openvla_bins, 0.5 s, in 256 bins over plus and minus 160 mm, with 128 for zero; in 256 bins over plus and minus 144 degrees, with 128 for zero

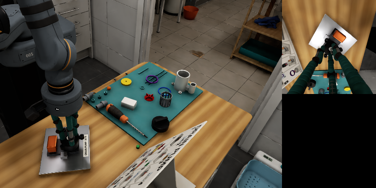R -222 132 731, -9 76 65, -100 -9 -3, 30. Base. Camera 672, 8 -75 -65

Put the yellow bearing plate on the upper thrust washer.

130 108 110 128 128 128 119 128 128 128
